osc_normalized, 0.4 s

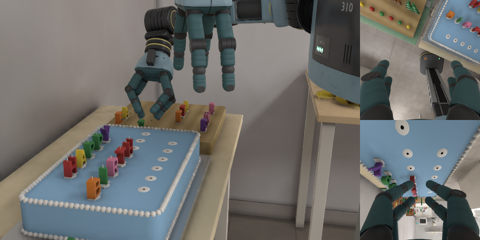R 479 -132 1021, 24 54 -81, -91 40 -1, 21, tips 18 -19 131, 19 19 131, -19 18 130, -19 -18 131. L 451 224 1185, 0 0 -100, 0 -100 0, 112, tips 19 66 131, 19 -66 131, -19 -66 131, -19 66 131. Base. Camera 603 815 1314, -19 -93 -31, -98 20 1

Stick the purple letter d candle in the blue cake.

[-0.398, -0.446, -0.032, 0.000, 0.000, 0.000, 0.62, 0.000, 0.000, 0.000, 0.000, 0.000, 0.000, 0.000, 0.000, 0.000, 0.000, 0.000, 0.000, 0.000, -0.002, 0.000, 0.000, 0.000, 0.000, -1.00, 0.000, 0.000, 0.000, 0.000, 0.000, 0.000, 0.000, 0.000, 0.000, 0.000, 0.000, 0.000, 0.000, 0.000, 0.000]
